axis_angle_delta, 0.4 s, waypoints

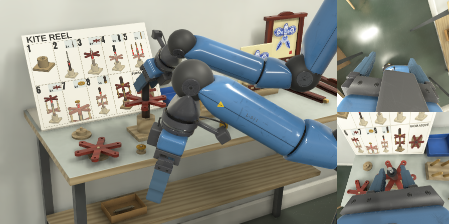R 628 -363 160, 47 -53 -71, -75 -66 0, 42. L 561 171 154, 26 -4 -97, -14 -99 0, 94. Base. Camera 525 1033 675, 2 -92 -40, -100 -3 1

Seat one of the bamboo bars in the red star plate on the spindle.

right position: -2.0 1.4 2.0; rotation: 0.46 0.16 -0.88 0.5
left position: 0.0 0.0 0.0
base: 0.0 0.0 0.0
